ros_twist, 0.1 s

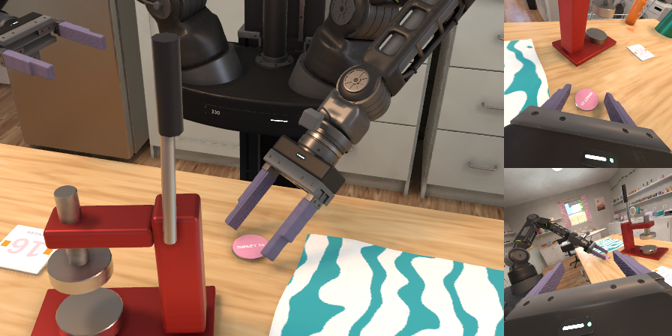R 417 -239 194, 25 97 -7, 96 -25 -8, 110. L 590 114 26, 61 -48 -63, -62 -79 0, 76. Camera 1233 286 567, -81 -22 -54, -26 97 0

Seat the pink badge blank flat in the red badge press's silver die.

right_twist: {linear: {x: -0.004, y: 0.001, z: 0.001}, angular: {x: 0.00, y: 0.00, z: 0.00}}
right_gripper: {position: 0.110}
left_twist: {linear: {x: 0.004, y: -0.003, z: -0.019}, angular: {x: 0.00, y: 0.00, z: 0.00}}
left_gripper: {position: 0.076}
